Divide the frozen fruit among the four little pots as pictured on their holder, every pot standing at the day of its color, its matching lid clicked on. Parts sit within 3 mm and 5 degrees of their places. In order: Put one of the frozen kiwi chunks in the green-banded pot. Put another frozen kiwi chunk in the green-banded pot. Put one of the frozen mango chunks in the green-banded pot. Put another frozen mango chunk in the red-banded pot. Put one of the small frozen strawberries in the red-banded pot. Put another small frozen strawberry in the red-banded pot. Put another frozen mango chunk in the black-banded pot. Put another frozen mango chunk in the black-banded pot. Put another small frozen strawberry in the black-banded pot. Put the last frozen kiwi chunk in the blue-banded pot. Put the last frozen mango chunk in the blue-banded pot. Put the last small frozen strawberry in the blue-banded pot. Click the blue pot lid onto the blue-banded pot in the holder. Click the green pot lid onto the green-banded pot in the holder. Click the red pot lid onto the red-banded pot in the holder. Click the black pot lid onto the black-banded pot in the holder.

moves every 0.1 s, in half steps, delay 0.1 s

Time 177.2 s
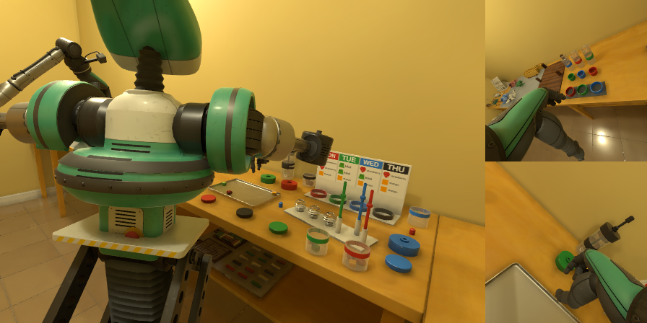C515 R511578527501600500549499587021t515522625i515572626m506544574r490540566l478539560e552533438 L363515495500600499485499401096t515512623i521394624m504394625r487393622l472396602e318520421

R395498483500480500500
R398502483500482500500
R411514484499484501500
R428526487499486501500
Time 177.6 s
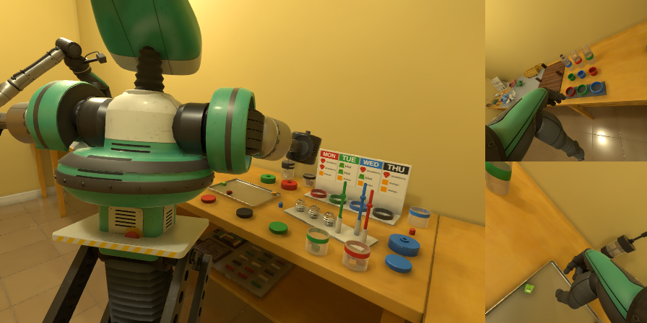C515 R492578523501600500538500593021t515522625i515572626m506544574r490540566l478539560e547535443 L363515495500600499485499401096t515512623i521394624m504394625r487393622l472396602e318520421

R455538491500490500500
R480544494
R496528499
R500510500
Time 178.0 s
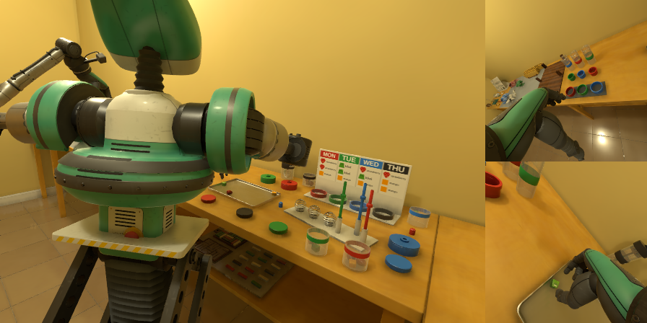C515 R481585521501600500531500595021t515522625i515572626m506544574r490540566l478539560e542538446 L362515495500600499485499401096t515512623i521394624m504394625r487393622l472396602e318520421

hold
hold
R503514500501502501500t500501500i500498500
R504528499501504501500t500506499i500494499m500500499r500500499
